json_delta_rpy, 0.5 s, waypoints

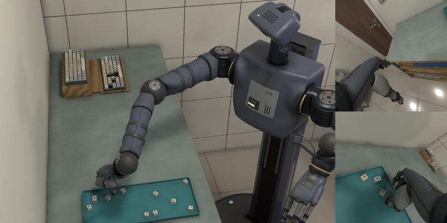R 667 -256 30, -1 0 -100, -6 -100 0, 8, tips 18 30 107, 18 64 108, 6 43 74, -10 40 66, -21 39 59. L 460 351 223, 0 0 -100, -100 0 0, 96, tips 15 12 123, 21 -106 124, 4 -106 125, -13 -107 122, -28 -104 102. Base. Camera 1397 694 1284, -59 -54 -61, -68 74 1

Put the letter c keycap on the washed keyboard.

{"right": {"position": {"x": 11.8, "y": 10.3, "z": -6.2}, "rotation": {"roll": -0.1, "pitch": -0.9, "yaw": -1.0}, "thumb": {"thumb_x": -0.7, "thumb_y": -0.6, "thumb_z": 0.0}, "index": {"index_x": 0.2, "index_y": -0.7, "index_z": -0.1}, "middle": {"middle_x": -0.1, "middle_y": 0.3, "middle_z": -0.4}, "ring": {"ring_x": -0.2, "ring_y": 0.3, "ring_z": -0.3}, "little": {"little_x": 0.1, "little_y": 0.3, "little_z": 0.0}}, "left": {"position": {"x": -0.5, "y": -0.3, "z": 0.2}}}
